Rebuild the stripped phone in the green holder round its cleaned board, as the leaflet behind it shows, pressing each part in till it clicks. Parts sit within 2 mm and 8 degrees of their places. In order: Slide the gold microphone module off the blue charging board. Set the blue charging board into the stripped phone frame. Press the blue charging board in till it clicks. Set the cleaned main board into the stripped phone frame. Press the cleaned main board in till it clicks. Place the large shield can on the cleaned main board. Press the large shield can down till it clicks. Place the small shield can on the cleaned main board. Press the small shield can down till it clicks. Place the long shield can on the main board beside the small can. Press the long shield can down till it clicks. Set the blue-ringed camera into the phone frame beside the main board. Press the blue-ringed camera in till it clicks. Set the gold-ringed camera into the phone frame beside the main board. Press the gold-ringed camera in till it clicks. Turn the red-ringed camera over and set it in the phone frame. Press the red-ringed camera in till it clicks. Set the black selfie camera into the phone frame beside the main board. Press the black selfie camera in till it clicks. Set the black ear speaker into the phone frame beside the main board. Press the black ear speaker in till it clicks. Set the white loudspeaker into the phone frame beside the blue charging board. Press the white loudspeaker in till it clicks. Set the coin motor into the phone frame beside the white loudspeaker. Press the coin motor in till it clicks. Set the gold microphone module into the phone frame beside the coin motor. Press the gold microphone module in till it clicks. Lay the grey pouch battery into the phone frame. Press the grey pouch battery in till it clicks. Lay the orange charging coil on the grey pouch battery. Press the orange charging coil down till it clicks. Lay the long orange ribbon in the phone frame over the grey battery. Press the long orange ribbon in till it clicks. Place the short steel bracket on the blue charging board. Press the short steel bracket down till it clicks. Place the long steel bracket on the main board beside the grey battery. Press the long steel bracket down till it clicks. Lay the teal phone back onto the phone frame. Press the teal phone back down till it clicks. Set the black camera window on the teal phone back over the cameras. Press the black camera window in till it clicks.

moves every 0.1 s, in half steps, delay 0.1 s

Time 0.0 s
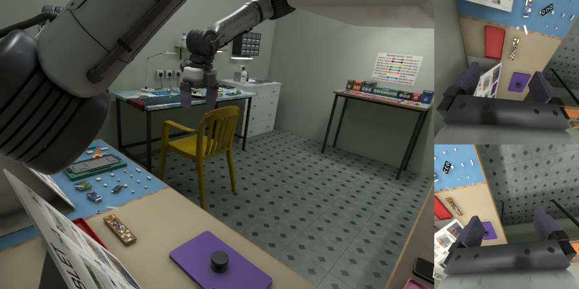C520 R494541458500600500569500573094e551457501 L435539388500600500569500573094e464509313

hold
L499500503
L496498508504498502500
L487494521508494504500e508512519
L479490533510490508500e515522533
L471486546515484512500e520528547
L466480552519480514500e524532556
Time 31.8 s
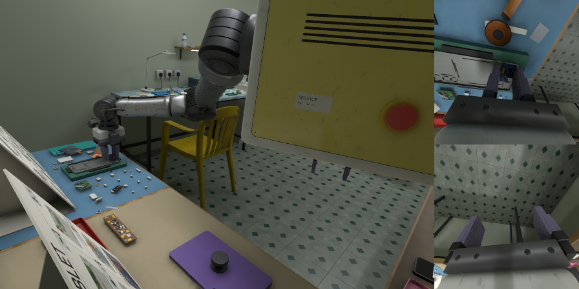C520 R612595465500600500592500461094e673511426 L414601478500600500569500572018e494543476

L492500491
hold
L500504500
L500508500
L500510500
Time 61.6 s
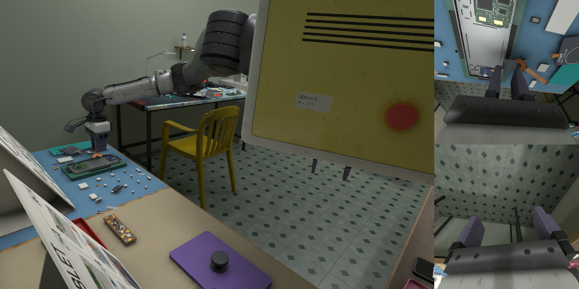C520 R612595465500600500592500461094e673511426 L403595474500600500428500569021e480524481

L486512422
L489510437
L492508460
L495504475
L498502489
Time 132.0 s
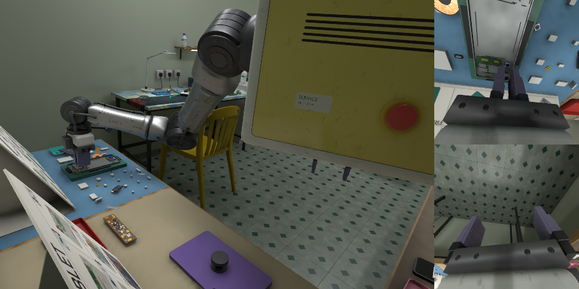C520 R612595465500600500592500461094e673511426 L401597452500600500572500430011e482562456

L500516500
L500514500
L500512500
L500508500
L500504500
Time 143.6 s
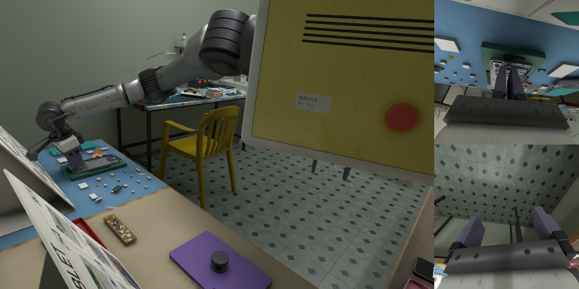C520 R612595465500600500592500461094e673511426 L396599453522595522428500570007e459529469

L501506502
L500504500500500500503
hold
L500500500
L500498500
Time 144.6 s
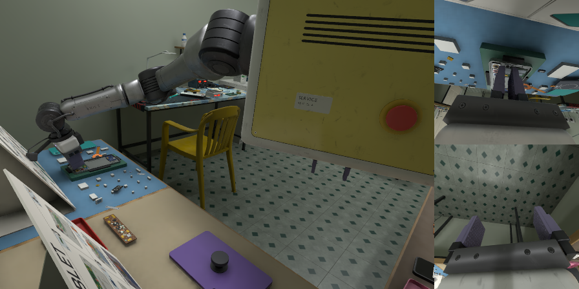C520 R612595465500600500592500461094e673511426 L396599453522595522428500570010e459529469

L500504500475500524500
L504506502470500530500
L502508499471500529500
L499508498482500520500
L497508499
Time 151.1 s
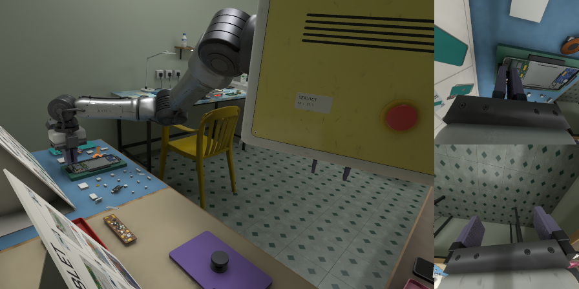C520 R612595465500600500592500461094e673511426 L391597453500600500569500572007e471546466

L500500500
L500502500
L500508500
L502516499
L502518499
L502516499
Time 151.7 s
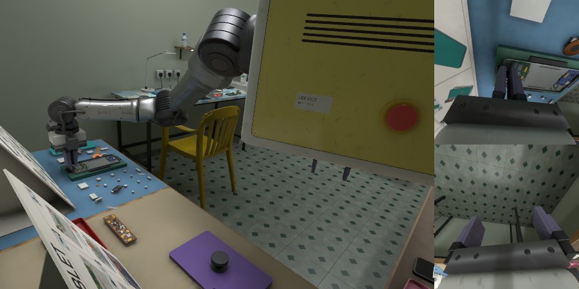C520 R612595465500600500592500461094e673511426 L391599453500600500569500572007e472547465

L499510498
L499508498
hold
L501502502500500500503
L501502502
hold
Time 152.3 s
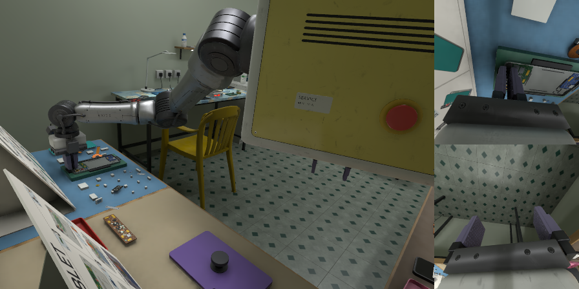C520 R612595465500600500592500461094e673511426 L391601453500600500569500572007e471547464

L500500500
hold
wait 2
L500498500
hold
L500500500
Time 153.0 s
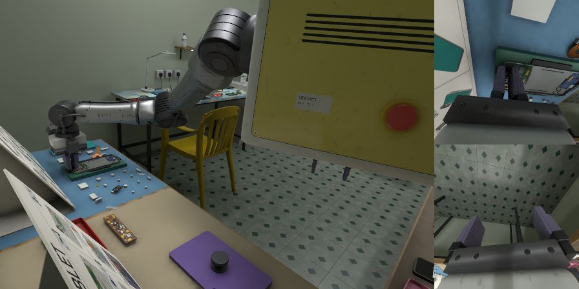C520 R612595465500600500592500461094e673511426 L391601453500600500569500572010e471547464

hold
L500500500500496500490
L501500502500472500500
L502500503500444500500e500476517
L503500505500430500500
L504498507500428500500
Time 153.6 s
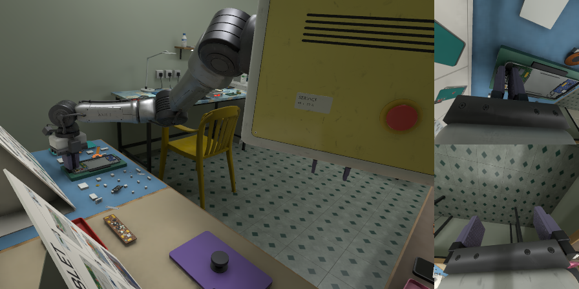C520 R612595465500600500592500461094e673511426 L391601454500600500548500588006e471544467

L504500507500428500500
L503500505500428500500
L503500505500430500500
L503498505500428500500
L503500505500428500500
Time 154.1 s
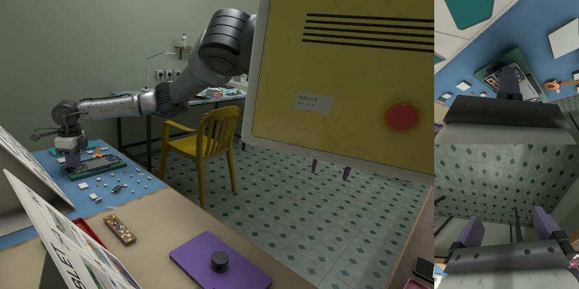C520 R612595465500600500592500461094e673511426 L392601455500600500485500599000e471538471

L503500505500428500500
L503500505500430500500
L502500503500434500500
L502502503500456500500e497484507
L501506502
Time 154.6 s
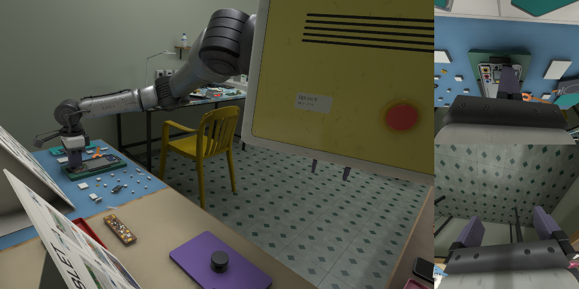C520 R612595465500600500592500461094e673511426 L393601456500600500430500571000e470533473

L500510500
L502512499
L502516499
L502520499
L502522499
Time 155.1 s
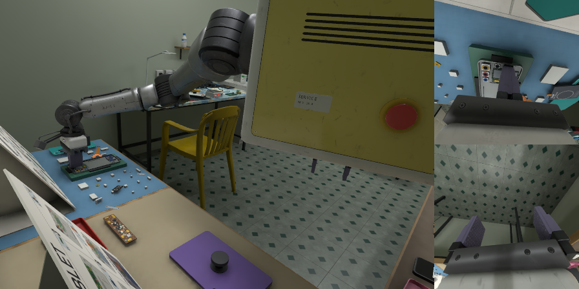C520 R612595466500600500592500461094e673511426 L393601456500600500428500569000e470533473

hold
hold
L502510499
L502498499502502499530
L501484497
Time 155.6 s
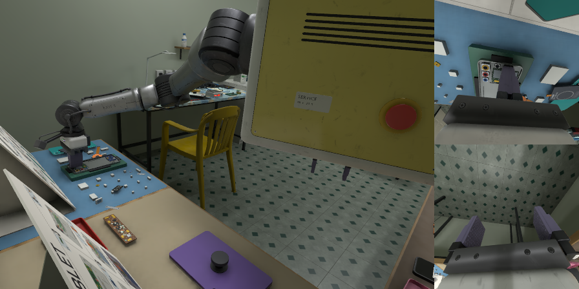C520 R612595465500600500592500461094e673511426 L393601456499600500428500569000e470533473

L499470498
L498474501
hold
hold
hold
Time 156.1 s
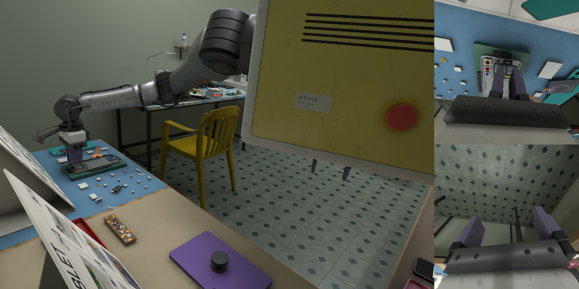C520 R612595465500600500592500461094e673511426 L393597456500600500428500569023e471531474

hold
hold
hold
hold
L500516500500500500470
L500528500
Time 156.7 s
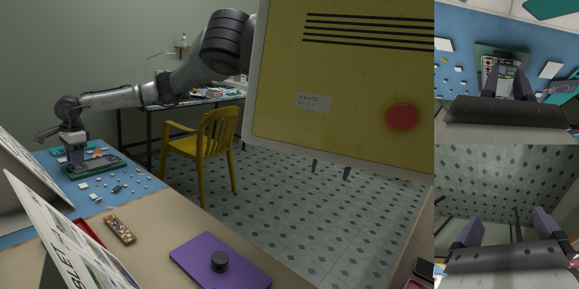C520 R612595465500600500592500461094e673511426 L393597456500600500428500569030e470532474

L500522500
L500508500
hold
hold
L500502500
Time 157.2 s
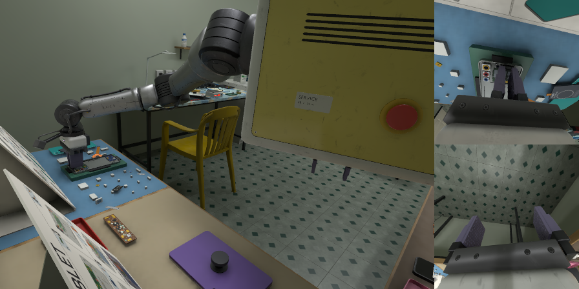C520 R612595465500600500592500461094e673511426 L393601456500600500428500569001e470533473

L500506500
L500506500
L500506500
L501508502500498500500
L503508501500496500500
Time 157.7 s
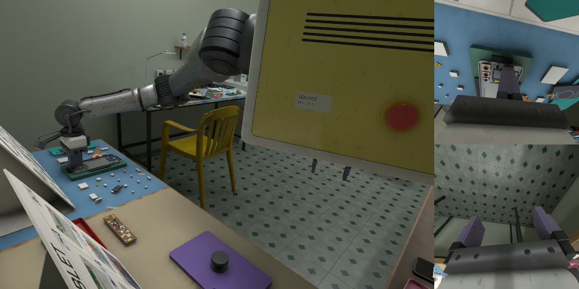C520 R612595465500600500592500461094e673511426 L393601456500600500428500569000e470533473

hold
L503510501502498499500
L503512501
L503516501
L503520501
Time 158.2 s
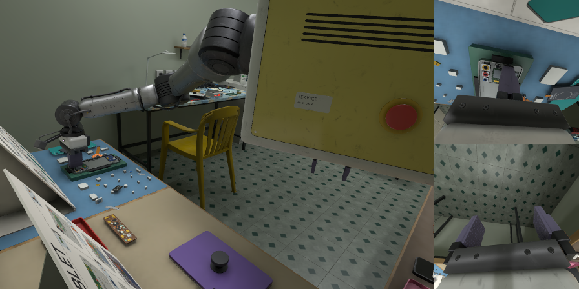C520 R612595465500600500592500461094e673511426 L393601456499600500426500568000e470533473

L503522501
hold
L504524502
hold
hold
L503512501
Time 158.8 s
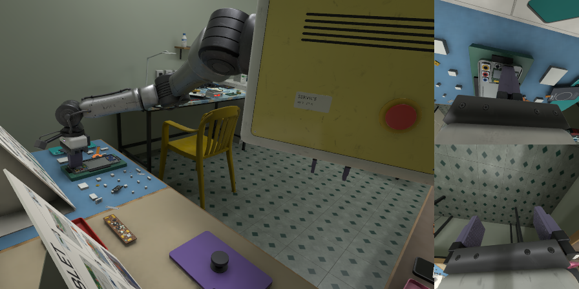C520 R612595466500600500592500461094e673511426 L393602456499600499426500567000e471534473

L503498501503502498530
L503484501
L503470501502500499500
L498474501
L498490501
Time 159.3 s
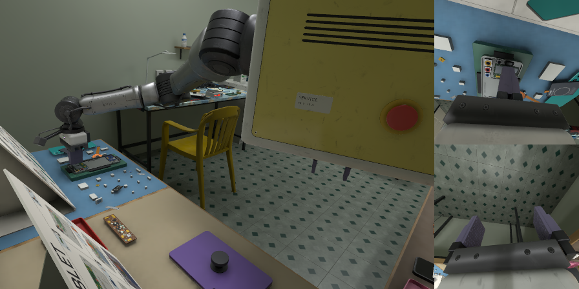C520 R612595465500600500592500461094e673511426 L393597457500600500426500568007e471531474

hold
hold
hold
L500500500
hold
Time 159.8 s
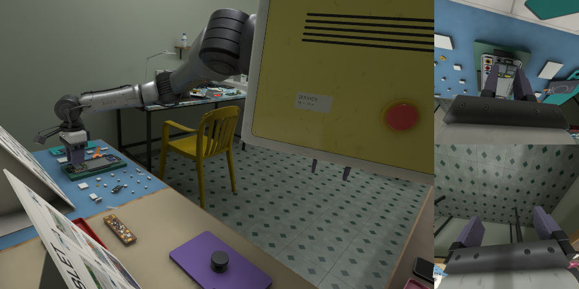C520 R612595465500600500592500461094e673511426 L393597456500600500426500568030e471531474

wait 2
L497516499500500500470
L497528499
L499522498
L499508498
hold
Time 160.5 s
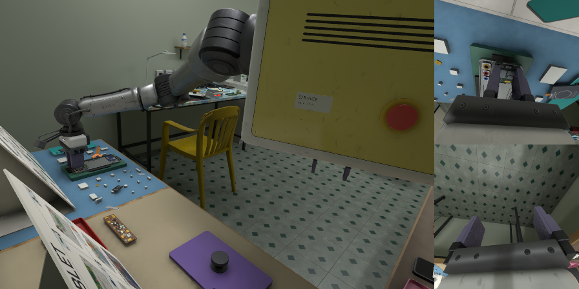C520 R612595465500600500592500461094e673511426 L393601456500600500426500568016e470533473

hold
L500502500
L500506500
L500506500
L500506500
